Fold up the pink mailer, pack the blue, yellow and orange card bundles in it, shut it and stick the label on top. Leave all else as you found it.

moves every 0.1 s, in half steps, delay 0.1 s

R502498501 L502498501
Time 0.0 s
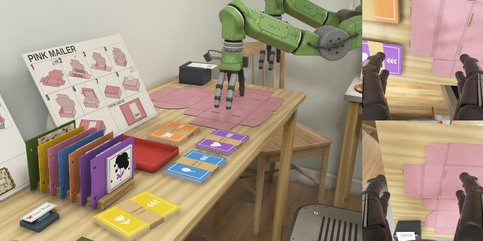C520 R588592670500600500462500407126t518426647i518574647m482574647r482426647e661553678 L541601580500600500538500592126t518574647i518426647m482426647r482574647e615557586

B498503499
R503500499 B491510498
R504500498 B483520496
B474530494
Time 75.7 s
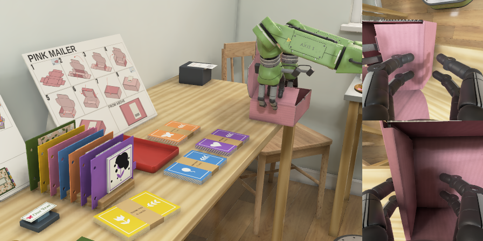C520 R599621639501600503456504410059t519462646i518537647m482540647r482462646e673570623 L577604590520590540459545420047t518535647i518472646m482470646r482532647e634559537

Ri500512501m500502501 Li500484500m500482500
hold
Rm500501501 L501502503t500497499i500497500m500498499r500497500
L505508513496500502500t500496500i500506500m500510500r500496500
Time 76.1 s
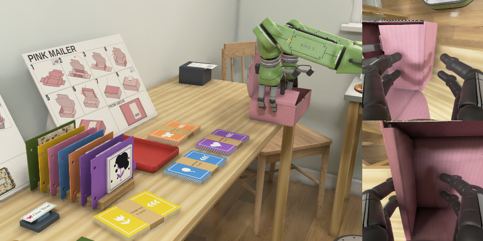C520 R599621639501600503456503410059t519462646i518537647m482541647r482462646e673570623 L577605590520589540459545420068t518538647i518455646m482449647r482538647e635559537

Rm500500501 L512518525492500504500t500495500i500512500m500512500r500495500
Ri500512501 L514528526485500507500i500511500m500512500
Rm500499501 L510532521482500509500t500496500i500505500m500512500r500496500
L507534512478500511500i500505501m500505500
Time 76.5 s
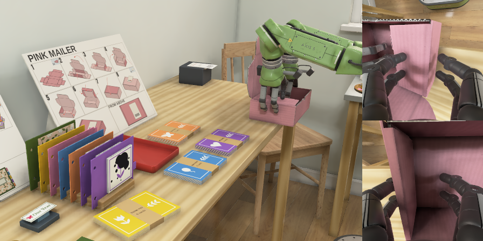C520 R599621639501600503456503410060t519462646i518538647m482540647r482462646e673570623 L579609595517593533457537418052t518533647i518465646m482461647r482533647e635560538

Ri500512501m500498501 L502536504477500513500t500496500i500500501m500505500r500496500
L498532499473500515500t500498499i500502500r500497499
Rm500497501 L497528493470498516500t500494498i500509498m500509498r500491498
L499520494470500516500
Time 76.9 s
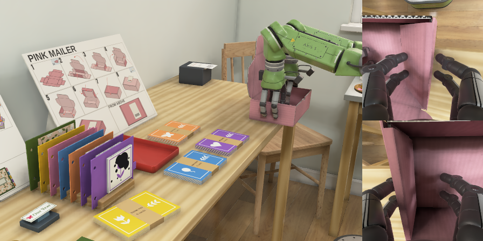C520 R599621639501600503456503410060t519462646i518538647m482540647r482462646e673570623 L579615595510598518455521413048t518530647i518466647m482466647r482530647e636562541

L498512496473500515500t500495499i500509499m500509499r500492499
Rm500496500 L498508496480500511500t500496500i500507500m500507500r500495500
L498508496t500496500i500506500m500506500r500496500
L498510496t500496500i500505499m500505499r500496499
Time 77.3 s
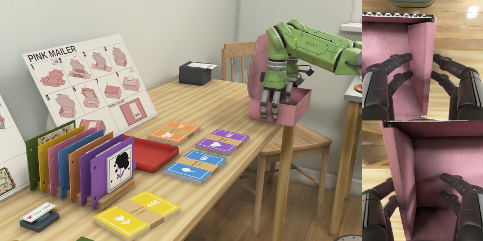C520 R599621639501600503456503410061t519462646i518539647m482540647r482462646e673570623 L578618594500600499454499411032t518523645i518475645m482475645r482521645e636562544

Rm500495500 L497510493t500496500i500505499m500505499r500496499
Lt500495500i500506499m500506499r500495499
L497504493t500496499i500508499m500507499r500495499
Ri500510500m500494500 L497502493505500496500t500496499i500509499m500509499r500494499
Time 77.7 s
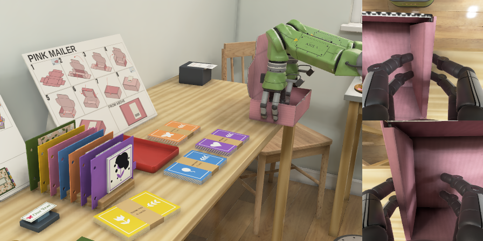C520 R599621639501600503456503410061t519462646i518539647m482540647r482462646e673570623 L578619593500600499454499411025t518518645i518477645m482477645r482517644e636563544

L497500493512500493500t500497499i500510498m500510498r500494498
Rm500493500 L496498492516500491500t500496499i500511497m500511497r500493498
Ri500508501 L496496492517500492500i500512496m500511496r500492497
L497496493511500495500t500496498i500513496m500513496r500492497
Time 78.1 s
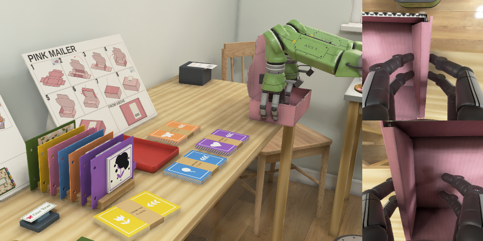C520 R599621639501600503456503410064t519462646i518542646m482539646r482462646e673570623 L578619593505600508455509411021t518515644i518478645m482478645r482515644e636563542

Ri500504501 Lt500495498i500514495m500514495r500491496
Ri500503501 Lt500494498i500515495m500515495r500489496
Ri500501502m500497501 Lt500493497i500516494m500516494r500488495
Ri500500502 L498502499494500505500i500517494m500517494r500487495
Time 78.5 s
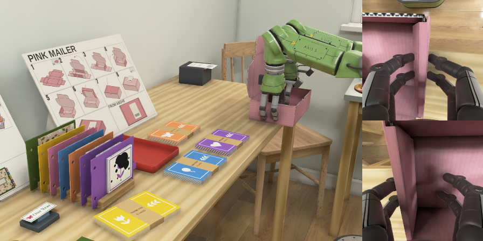C520 R599621639501600503456503410066t519462646i518544646m482536646r482462646e673570623 L578619593506599511455512412020t518515644i518479645m482479645r482515644e636563541

Ri500499502m500498501 L498510499484500509500t500492496i500518493m500518493r500486494
Ri500498501 L500518500482500509500t500491497i500519493m500519493r500485494
Ri500497501m500499500 L499524497483500508500t500492497i500516494m500516494r500487494
Ri500496501m500499500 L499526497487500505500t500497499i500506499m500505499r500494498
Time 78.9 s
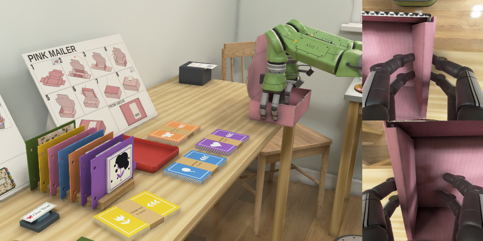C520 R599621639501600503455503411066t519462646i518544647m482536647r482462646e673570623 L578619593500600502455502411019t518515644i518481644m482480644r482515644e636563543

Ri500495501 Lt500499500i500499501m500499501r500499500
Ri500493501m500500499 Lt500501500i500498502m500498502r500501500
Lt500501500i500498501m500498501
Ri500492501m500502500 L499512494t500502500i500499500m500499500r500502500
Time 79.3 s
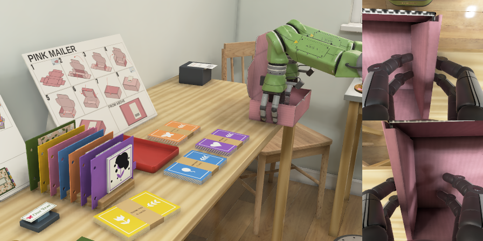C520 R599621638501600502455503411065t519462646i518543647m482535647r482462646e673570623 L578621593499600498455498411025t518517645i518476645m482476645r482517644e636563544

Ri500492500 Lt500503500r500502500
Ri500491500m500502500 Lt500502500r500502500
Ri500490500m500502500 L501504496i500500501
Ri500489500m500503500 L501482496500500500500
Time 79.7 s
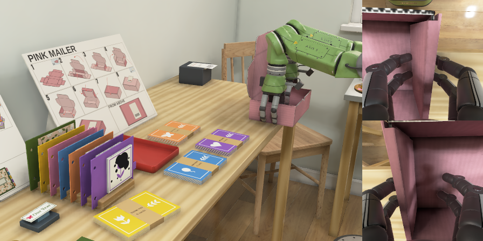C520 R599621638501600502455503411064t519462646i518542646m482536646r482462646e672570623 L577621593499600498455498411029t518519645i518474645m482474645r482518644e636564544

L499458497501500498500i500501501
Ri500488501m500504501 L498460499i500503500m500502500
Ri500488501
Ri500487501m500505501 Li500503499m500503500
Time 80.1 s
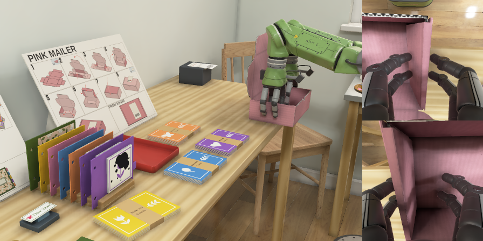C520 R599621638502600502455503411064t519462646i518542646m482536646r482462646e673570623 L577616592499600499455499411030t518519644i518473646m482473645r482519644e636561544

Ri500486500 Li500503499
Lt500504502i500500501m500499501r500505502
Ri500485499 L502512501t500500501i500505500m500504500r500499501
L500524500t500495499i500512497m500511497r500491498
L501524498t500485495i500524492m500523493r500478492
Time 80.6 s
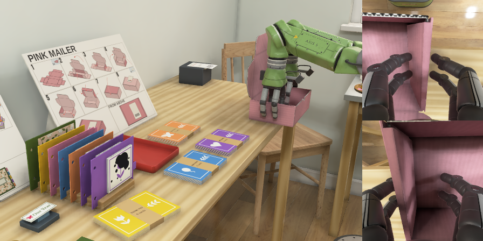C520 R599621638501600503455503411058t519462646i518536646m482538646r482462646e673570623 L577617592500600499455499411030t518521646i518475646m482474646r482521645e636561544

Ri500493500 L499516497t500479490i500532485m500532486r500470485
Ri500498500 L499512494500500500500t500482491i500531485m500531486r500472485
Ri500502501 Li500530486r500472485
Ri500504501m500499501 Li500524489m500524489
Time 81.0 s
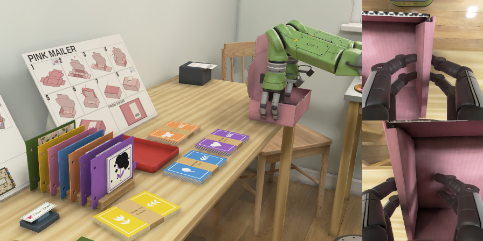C520 R599621639501600503455503411049t519462646i518527646m482540646r482462646e673570623 L577619592500600499455499411004t518510641i518490641m482490641r482509641e636562543

Ri500507501m500500502 L500500500507500497500t500484494i500520492m500520492r500474487
Ri500510501 L500496500512500493500m500520491
Ri500512501 L499496497518500491500t500484493i500521490m500521490r500474486
Ri500512501m500500502 L499496497520502489500i500523488m500523488
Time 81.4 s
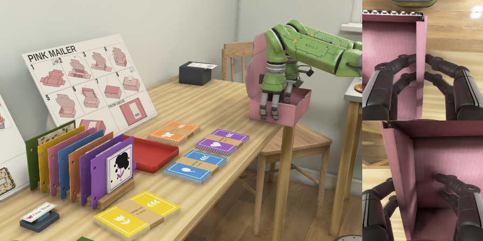C520 R599621639501600503455503411052t519462646i518530646m482539646r482462646e673570623 L577619592503600505455505411003t518508643i518489643m482489643r482508642e636563542

Ri500511501m500500502 L500496500515502493500
Ri500510501m500500502 Li500525487m500524487
Ri500509501
Ri500509501
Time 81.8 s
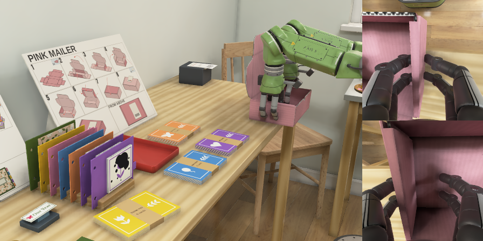C520 R599621638501600503456503410059t519462646i518537646m482538647r482462646e673570623 L577619592507599513455514412003t518508643i518488643m482488643r482508642e636563541

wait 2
L502502501491500506500
L502510501480500511500
Ri500506501m500499501 L502518501478500511500
L502526501482500509500t500489494i500519490m500519490r500480489
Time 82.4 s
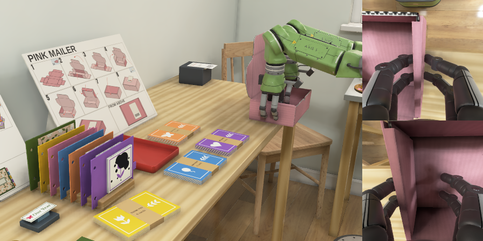C520 R599621639501600503456503410061t519462646i518539646m482539647r482462646e673570623 L577619592504600508455509411003t518508643i518488643m482488643r482507642e636563542

L500526500489500505500t500496498i500507498m500507498r500493497
Ri500504501 Lt500501500i500499501m500499501r500500501
Li500498501m500498501r500501500
Ri500503501m500497501 L501518498498500499500t500501500m500498500r500501500
